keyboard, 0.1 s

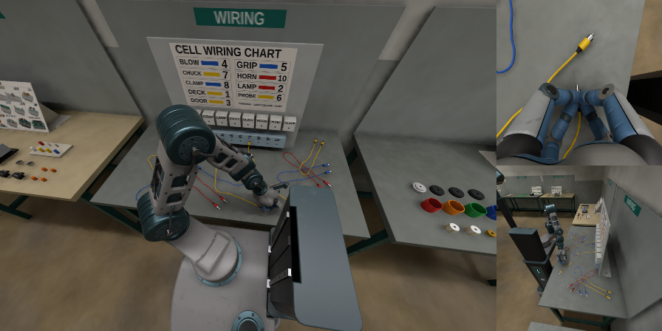R 117 710 336, 42 91 4, -58 30 -75, 4, tips 0 -10 154, 8 0 153, 0 13 156, -16 0 156. Base. Head -83 52. Camera 736, 0 78 62, 100 0 0

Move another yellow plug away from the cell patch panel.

> x4
